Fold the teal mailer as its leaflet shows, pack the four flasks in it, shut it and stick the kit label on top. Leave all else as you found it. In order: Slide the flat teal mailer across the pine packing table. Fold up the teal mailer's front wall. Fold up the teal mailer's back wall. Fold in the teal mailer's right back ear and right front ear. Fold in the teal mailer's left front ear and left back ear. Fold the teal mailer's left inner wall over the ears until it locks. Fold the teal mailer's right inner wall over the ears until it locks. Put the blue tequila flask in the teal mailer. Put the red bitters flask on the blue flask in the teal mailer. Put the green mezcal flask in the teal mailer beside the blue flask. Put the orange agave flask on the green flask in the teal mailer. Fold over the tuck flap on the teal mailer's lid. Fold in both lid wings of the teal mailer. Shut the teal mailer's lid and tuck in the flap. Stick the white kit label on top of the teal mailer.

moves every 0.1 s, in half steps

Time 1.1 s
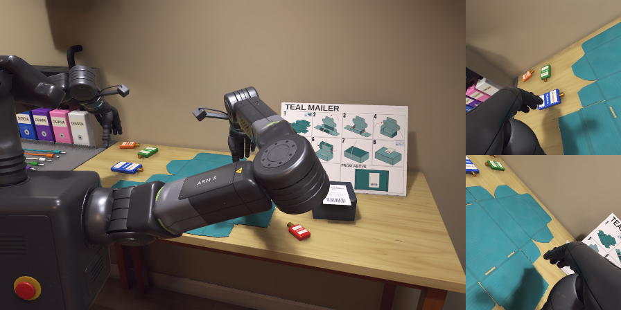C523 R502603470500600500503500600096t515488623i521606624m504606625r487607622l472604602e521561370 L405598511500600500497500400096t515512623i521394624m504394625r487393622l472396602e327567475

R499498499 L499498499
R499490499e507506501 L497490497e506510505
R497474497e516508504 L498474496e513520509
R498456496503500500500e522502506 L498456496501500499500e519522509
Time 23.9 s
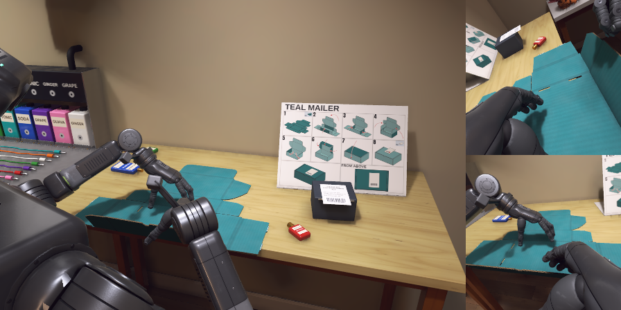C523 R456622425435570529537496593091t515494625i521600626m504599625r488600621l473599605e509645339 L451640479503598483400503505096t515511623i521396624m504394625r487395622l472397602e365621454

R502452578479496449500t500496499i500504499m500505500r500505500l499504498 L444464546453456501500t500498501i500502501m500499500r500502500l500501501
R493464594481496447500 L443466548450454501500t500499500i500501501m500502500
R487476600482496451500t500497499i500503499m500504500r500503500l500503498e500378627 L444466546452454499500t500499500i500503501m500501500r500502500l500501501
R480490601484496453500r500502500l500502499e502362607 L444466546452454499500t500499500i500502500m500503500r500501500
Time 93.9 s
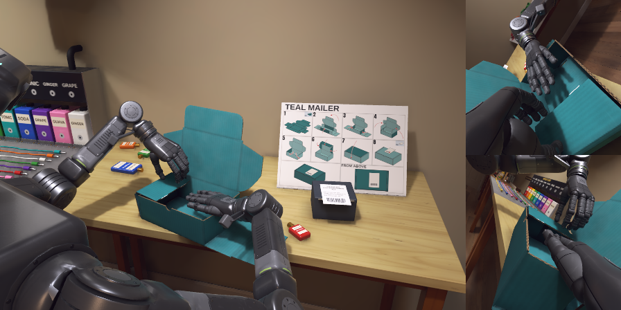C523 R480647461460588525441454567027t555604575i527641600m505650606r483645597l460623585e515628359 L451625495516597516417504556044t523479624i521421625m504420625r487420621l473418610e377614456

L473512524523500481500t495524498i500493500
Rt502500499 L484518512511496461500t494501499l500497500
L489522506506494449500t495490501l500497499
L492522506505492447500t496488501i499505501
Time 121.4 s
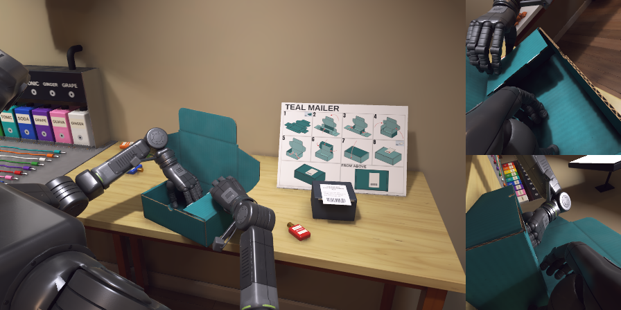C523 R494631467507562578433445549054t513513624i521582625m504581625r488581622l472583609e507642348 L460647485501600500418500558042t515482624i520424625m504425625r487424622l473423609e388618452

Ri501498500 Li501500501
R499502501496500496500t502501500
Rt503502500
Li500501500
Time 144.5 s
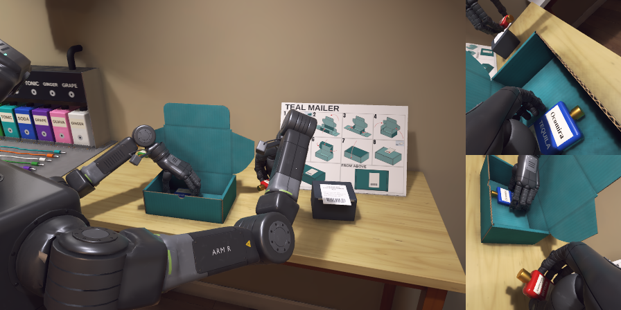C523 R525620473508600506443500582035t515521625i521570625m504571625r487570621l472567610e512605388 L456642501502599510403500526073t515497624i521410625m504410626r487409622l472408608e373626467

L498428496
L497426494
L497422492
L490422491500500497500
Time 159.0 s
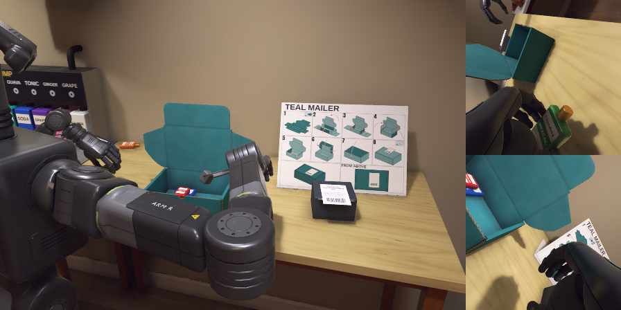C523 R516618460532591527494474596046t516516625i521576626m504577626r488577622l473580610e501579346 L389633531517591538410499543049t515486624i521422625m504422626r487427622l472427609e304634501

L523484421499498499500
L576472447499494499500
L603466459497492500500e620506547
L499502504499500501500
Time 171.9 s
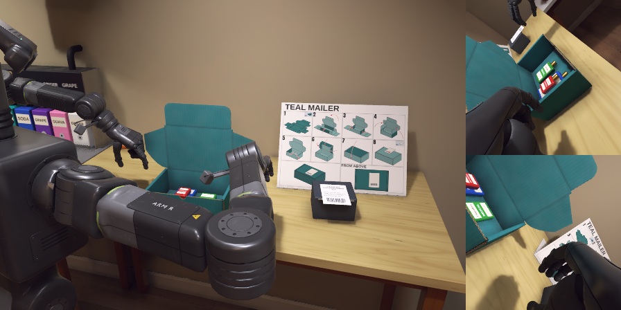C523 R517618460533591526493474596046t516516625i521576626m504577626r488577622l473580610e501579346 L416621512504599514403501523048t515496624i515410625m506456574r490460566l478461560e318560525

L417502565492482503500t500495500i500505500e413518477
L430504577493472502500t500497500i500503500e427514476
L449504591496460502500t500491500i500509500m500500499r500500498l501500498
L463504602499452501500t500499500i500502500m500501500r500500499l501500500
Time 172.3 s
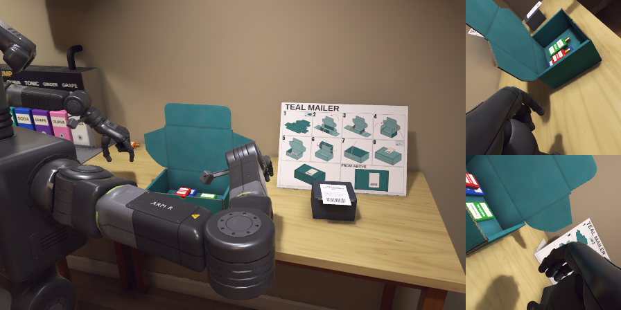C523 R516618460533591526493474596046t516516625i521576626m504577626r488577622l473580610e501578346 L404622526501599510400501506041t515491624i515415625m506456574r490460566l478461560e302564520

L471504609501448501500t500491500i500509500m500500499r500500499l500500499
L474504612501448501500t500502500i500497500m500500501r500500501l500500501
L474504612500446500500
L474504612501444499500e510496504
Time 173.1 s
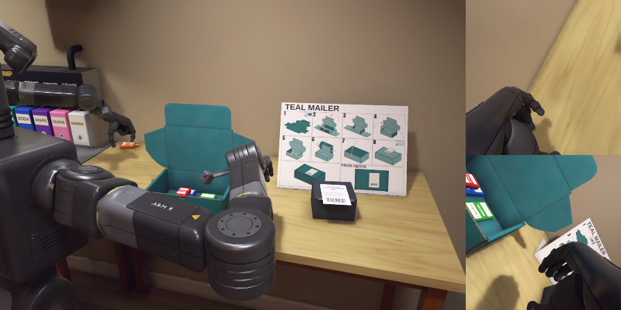C523 R517618460533591526493474596046t516516625i521576626m504577626r488577622l473580610e501579346 L393625574493600507429500430040t515490624i515416625m506456574r490460566l479461560e306564522

L484508610503440500500e556496519
L484508610503440500500
L484510610501440501500
L485510608501440501500
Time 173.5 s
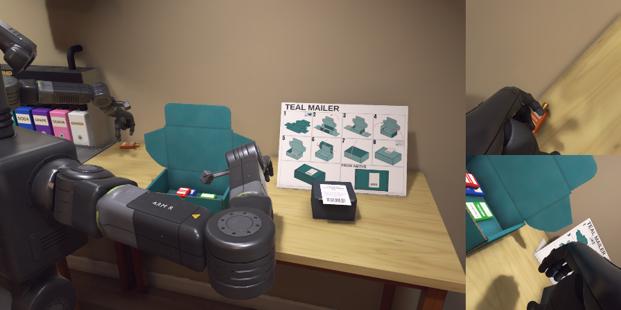C523 R517618460533591526493474596046t516516625i521576626m504577626r488577622l473580610e501579346 L389627594491599504459500409040t515490624i515416625m506456574r490460566l479461560e319564526

L488508602503442500500
L487508597503446500500
L490506570501460499500
L497502533
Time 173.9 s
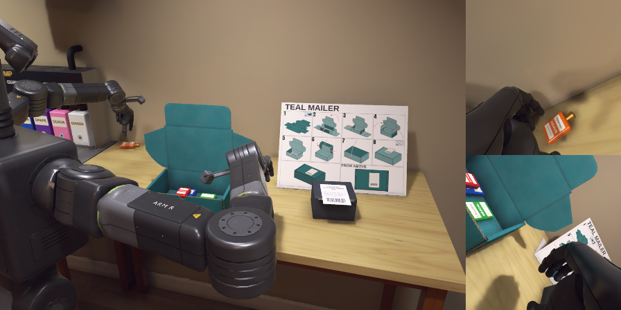C523 R517618460533591526493475596046t516516625i521576626m504577626r488577622l473580610e501579346 L386629614490600500497500400040t515490624i515416625m506456574r490460566l479461560e338570529

L499498507501494501500
L499496499
hold
L499504501501500499500
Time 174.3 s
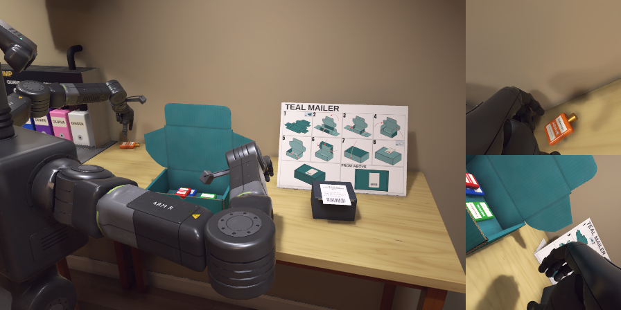C523 R517618460533591526493474596046t516516625i521576626m504577626r488577622l473580610e501578346 L386629614489599501498500400040t515490624i515416625m506456574r490460566l479461560e340570529

L492528515501500493500
R499498499 L484552529499500489500
L483562530499498489500
L488558525
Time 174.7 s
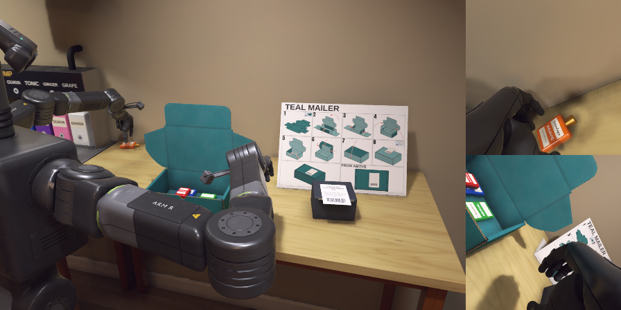C523 R517618460533591526493475596046t516516625i521576626m504577626r488577622l473580610e501579346 L384638619495600500498500400040t515490624i515416625m506456574r490460566l479461560e342577529

L494550513501500496500
L497542503t500497500i500503500e511522499
L499524499t500491500i500509500
Lt500488500i500512500
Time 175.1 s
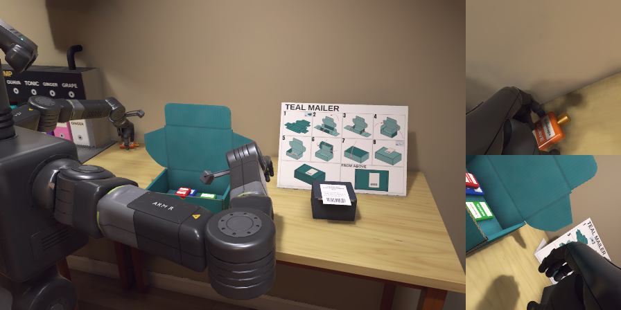C523 R517618460533591526493475596046t516516625i521576626m504577626r488577622l473580610e501579346 L384647620497600500498500400035t515488624i515419625m506456574r490460566l479461560e345583529

Lt500489500i500512500
Lt501500500i500502500
Lt501493499i501508499m500500498r500500498l500500498
Lt501485497i502516496m500500497r500500497
Lt501480495i502520495m500500497l501500497
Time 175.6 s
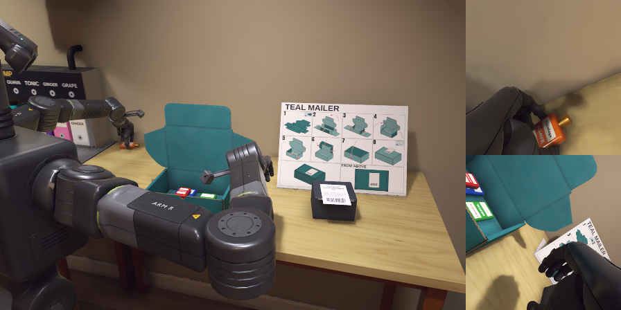C523 R517618460533591526493474596046t516516625i521576626m504577626r488577622l473580610e501579346 L384647620497600501498501400026t515482624i516426625m506456572r490460564l478461558e345583529

Lm500500497r500500497
Lt501478495i502521495m500500497r500500497l501499497
Lm500500497
Lm500500497r500500497l500500498
Lm500500497l500500498
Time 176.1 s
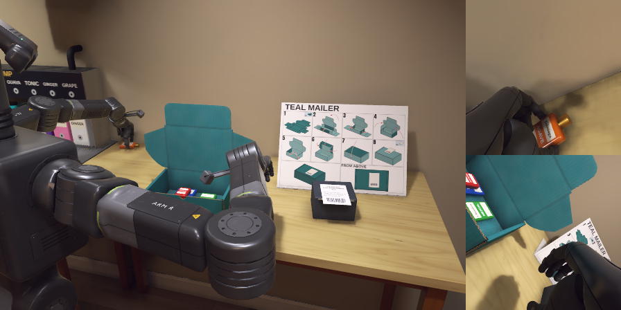C523 R517618460533591526493474596046t516516625i521576626m504577626r488577622l473580610e501579346 L384647620497600501498501400025t515481624i515426625m506456568r490460560l479460555e345583529

Lm500500497r500499497l500500498
hold
Lm500500497r500499498l500499498
hold
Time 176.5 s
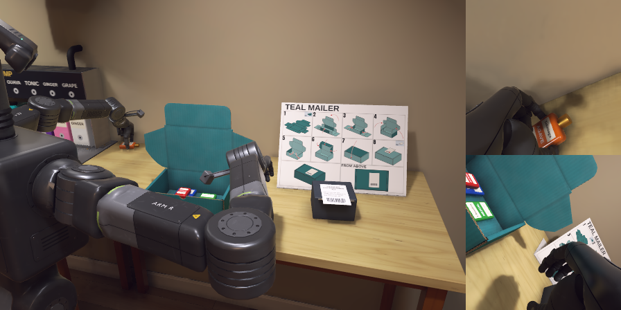C523 R517618460533591526493474596046t516516625i521576626m504577626r488577622l473580610e501579346 L384647620497600501498501400025t515481624i515426625m506456565r490459558l479460552e345583529

Lm500499498r499499499
L497492497
L497464489
L496434475500504500500r500499499l500499499
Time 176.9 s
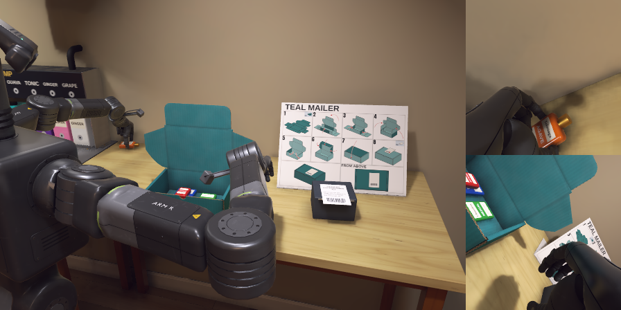C523 R517618460533591526493475596046t516516625i521576626m504577626r488577622l473580610e501579346 L384646620497600501498500400026t515481624i515426625m506455563r490458557l478459551e343581529

L499426456501514501500
L503438438500526503500
L510456417500538503500e417452490
L518468403500548503500e417458484
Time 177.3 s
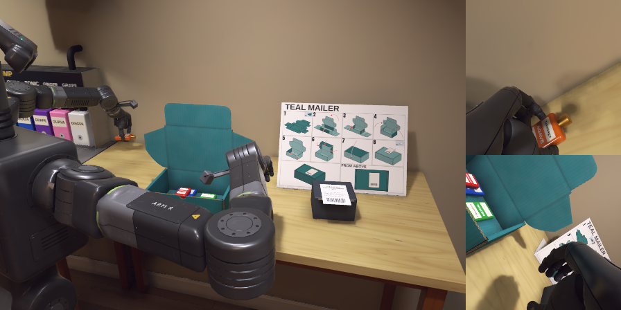C523 R517618460533591526493474596046t516516625i521576626m504577626r488577622l473580610e501579346 L385632608495600502482502402026t515481624i515426625m506455563r490458556l478458551e327569528

L521476394502554504500
L521478389502556504500
L520480386500558506500
L522480387499558504500
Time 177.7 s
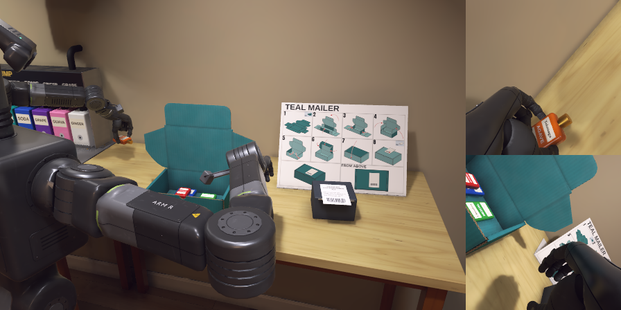C523 R517618460532591526493474596046t516516625i521576626m504577626r488577622l473580610e501578346 L389627586494600506446502416026t515481624i515426625m506455563r490458556l478458551e311565524

L523482389500558503500
L523484389500558503500e460494482
L521488389500556503500e468494484
L521490389499554501500e474496487
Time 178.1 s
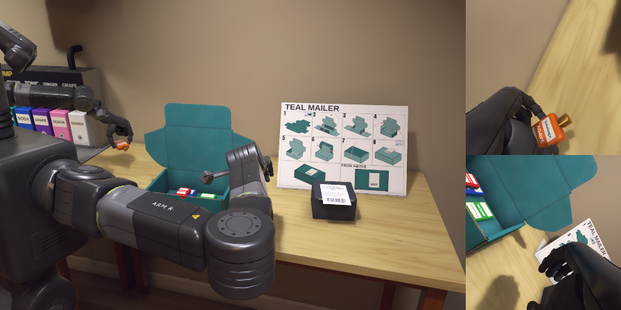C523 R517618460533591526493474596046t516516625i521576626m504577626r488577622l473580610e501579346 L393624566494599510420501440026t515481624i515426625m506455563r490458556l478458551e303564520

L523490389499556501500
L523492389497556500500
L523496389497556500500
L523494389499554499500
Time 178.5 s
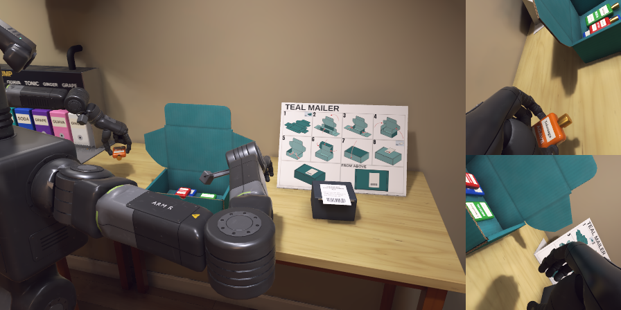C523 R517618460533591526493474596046t516516625i521576626m504577626r488577622l473580610e501578346 L398623540498599511402500479026t515481624i515426625m506455563r490458556l478458551e299564519

L525494393500552500500
L529494397500550500500e524490509
L543494406499542501500e545482516
L559492418497532500500e565476521
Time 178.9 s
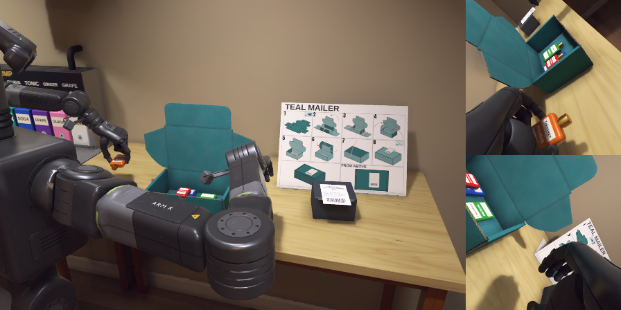C523 R517618460533591526493474596046t516516625i521576626m504577626r488577622l473580610e501579346 L404622521501599512401500510026t515481624i515426625m506455563r490458556l478458551e304563521

L576490434497520500500
L590490446499512499500
L600492453
L601492457500504500500e616476509
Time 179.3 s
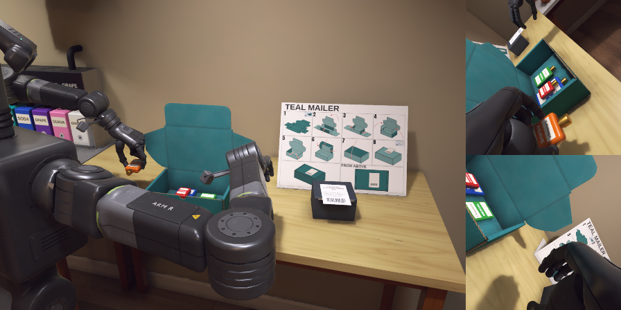C523 R517618460533591526493474596046t516516625i521576626m504577626r488577622l473580610e501579346 L420620508503599511403500524026t515481624i515426625m506455563r490458556l478458551e324558525

L603494461e619478500
L603496467499502499500e613490495
L605500471496500499500e611504491
L608500474494500500500e610506484
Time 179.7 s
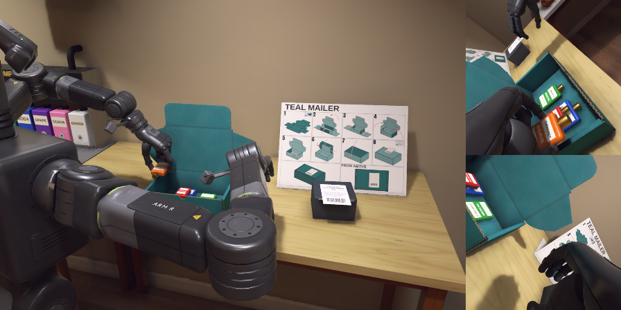C523 R517618460533591526493474596046t516516625i521576626m504577626r488577622l473580610e501579346 L442620500502600510403499526026t515481624i515426625m506455563r490458556l478458551e348555525

L606504475494500500500
L607504478496500499500
L607504478496500499500
L601502479496500499500e595526462
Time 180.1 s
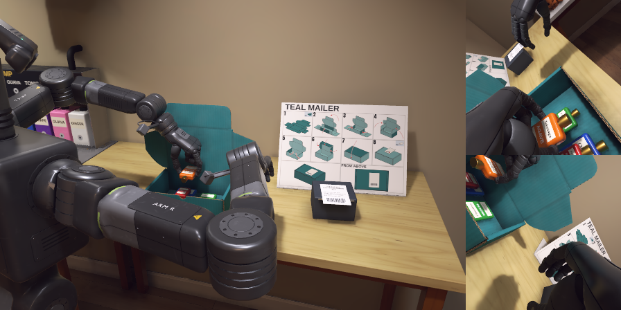C523 R517618460533591526493475596046t516516625i521576626m504577626r488577622l473580610e501579346 L468621494501600505403499526026t515481624i515426625m506455563r490458556l478458551e370560519

L564500486
hold
L497496503
hold
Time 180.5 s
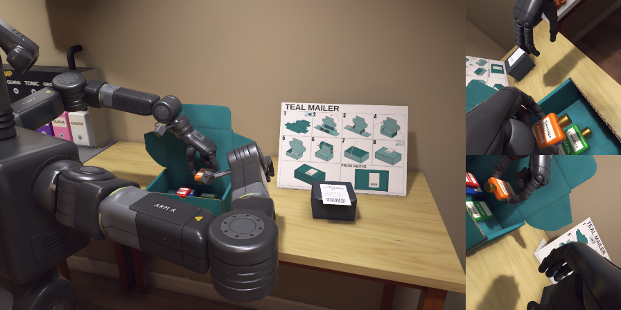C523 R517618460532591526493474596046t516516625i521576626m504577626r488577622l473580610e501579347 L477621492501600504403500526026t515481624i515426625m506455563r490458556l478458551e377562516

hold
hold
R497498500
R493496502
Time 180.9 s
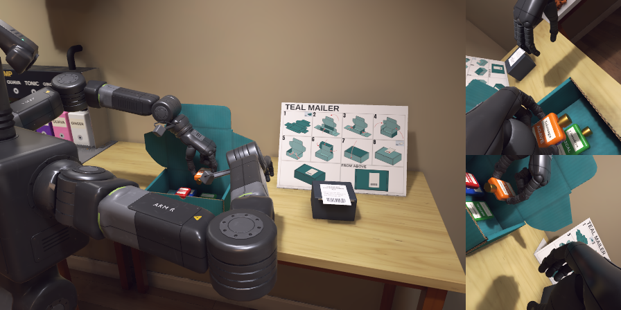C523 R517618460533591526493474596046t516516625i521576626m504577626r488577622l473580610e501579347 L476621492501600504403500526026t515481624i515426625m506455563r490458556l478458551e377562516

hold
hold
hold
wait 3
R494496500
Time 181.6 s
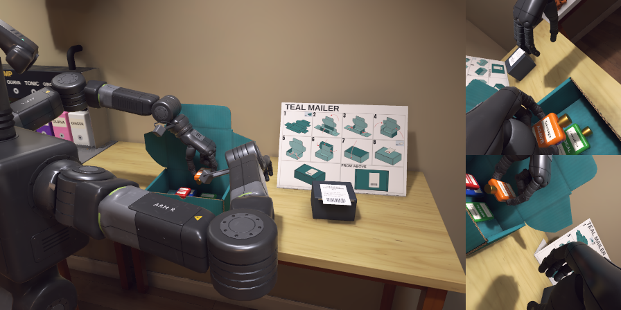C523 R516618460532591526493474596046t516516625i521576626m504577626r488577622l473580610e501579347 L476621492501600504403500526026t515481624i515426625m506455563r490458556l478458551e377562516

hold
hold
hold
L503534508499500501500
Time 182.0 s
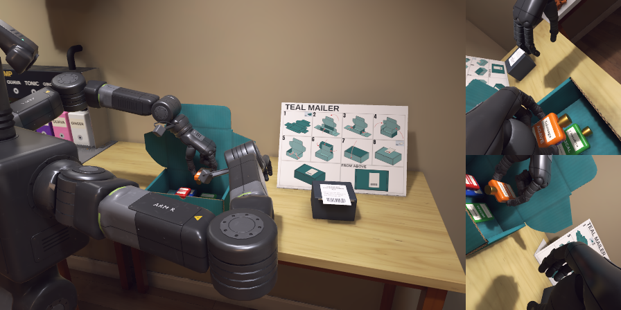C523 R516618460533591526493474596046t516516625i521576626m504577626r488577622l473580610e501579347 L477622492501600504403500526026t515481624i515426625m506455563r490458556l478458551e377562516

L509568517
L506584514e517548499
L503570506e513536498
L499554499e507528498
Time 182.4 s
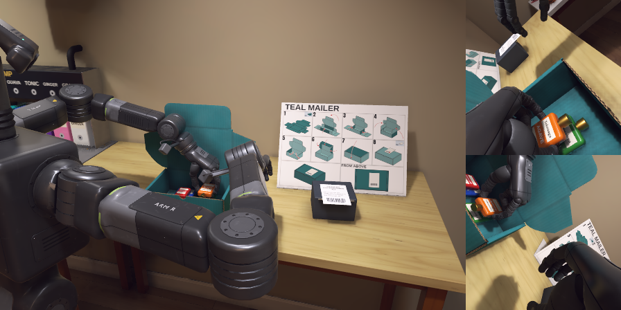C523 R516618461532591526493475596046t516516625i521576626m504577626r488577622l473580610e501579347 L478638495500600503403499526026t515481624i515426625m506455563r490458556l478458551e380571516

L496536499t501483497i502516497e507520498
L497518500t500494499i500506499
R497498500501498501500 Lt500501500i500499500
Lt500501500i500499500
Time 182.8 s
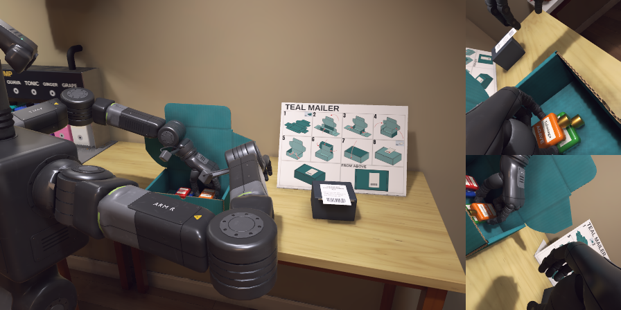C523 R516618461532591527493474596046t516516625i521576626m504577626r488577622l473580610e501579347 L478641495501600503403500526028t515483624i515425625m506455563r490458556l478458551e381574516

Lt500501500i500498500
Lt500502500i500498500
Lt500504500i500495500m500500502r500501502l500501501
Lt500504500m500501506r500503503
Lm500500506r500502506l501502505
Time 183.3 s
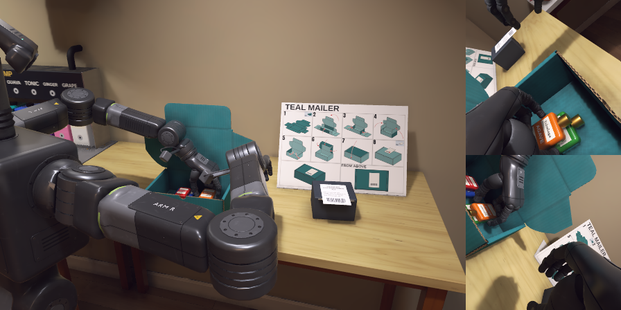C523 R516618461532591527493474596046t516516625i521576626m504577626r488577622l473580610e501579347 L478642495501600503403500526033t515486624i515421625m506455564r490458557l478459551e381574516

Lt500501500m500500506l501501504
Lm500500505r500500503l501501506
Lm500501505r500500502
Lr500500502l500501504
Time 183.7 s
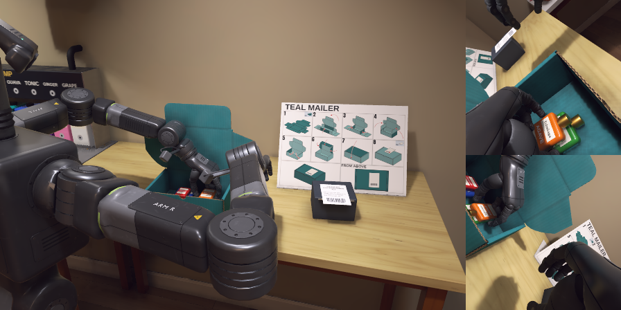C523 R516618461532591527493474596046t516516625i521576626m504577626r488577622l473580610e501579347 L478642495501600503403500526035t515488624i515419625m506456573r490460562l479460557e381574516

Lr500500502l500500502
L497492500r500500502l500500501
L496464499r500500502
L497432497
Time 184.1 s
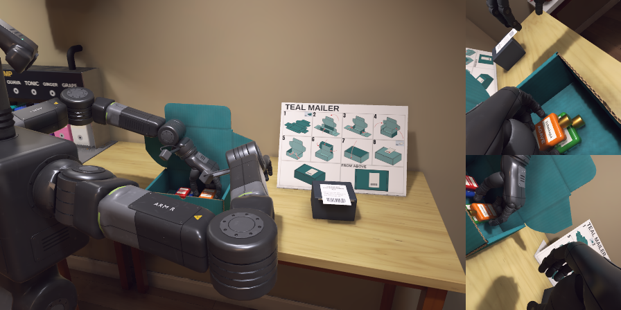C523 R516618461532591527493474596046t516516625i521576626m504577626r488577622l473580610e501579347 L478639495501600503403500526035t515488624i515419625m506457574r490460565l478461559e380573516

L497410494
L495410490e498452493
L495440490e498462493
L496476496
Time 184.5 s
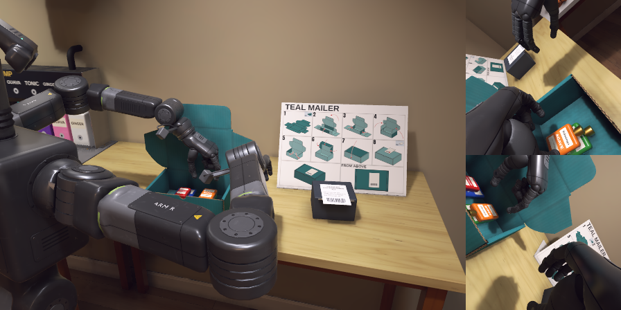C523 R516618461532591527493474596046t516516625i521576626m504577626r488577622l473580610e501579347 L478624493501600504403500526035t515488624i515419625m506457574r490460566l478461559e379564516

hold
hold
hold
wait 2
L496498499
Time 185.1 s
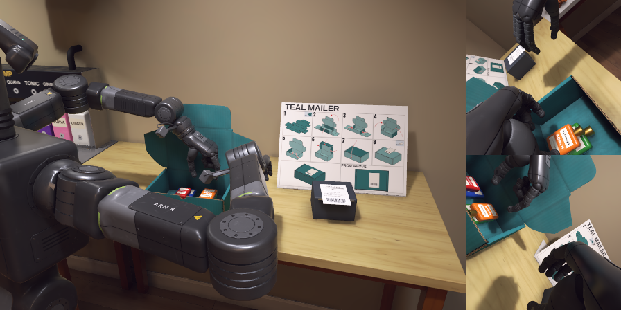C523 R516618461532591527493474596046t516516625i521576626m504577626r488577622l473580610e501579347 L478623493501600503403500526035t515488624i515419625m506457574r490460566l478461559e379564516

hold
hold
hold
L468484482
L438470465500498500500
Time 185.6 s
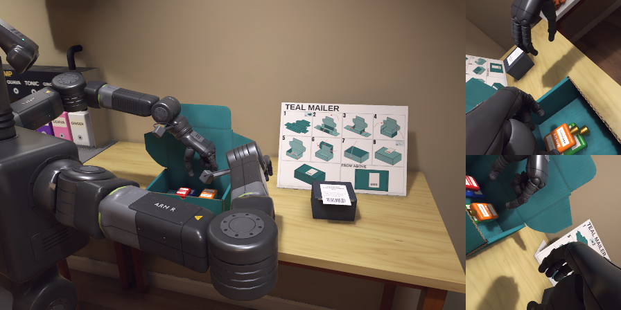C523 R516618461532591527493474596046t516516625i521576626m504577626r488577622l473580610e501579347 L474621491501600503403500526035t515488624i515419625m506457574r490460566l478461559e377562516

L418464465506492500500
L414470476510484501500
L415476492516474501500e449418488
L413484507521466500500e448414480
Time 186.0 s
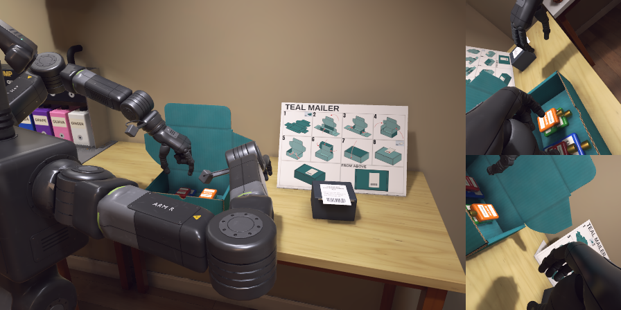C523 R516618461532591527493474596046t516516625i521576626m504577626r488577622l473580610e501579347 L456616488500599512401498512035t515488624i515419625m506457574r490460566l478461559e365548517

L410486515524462500500e452422475
L406488520524458500500
L406488523524456500500
L415488522524458500500
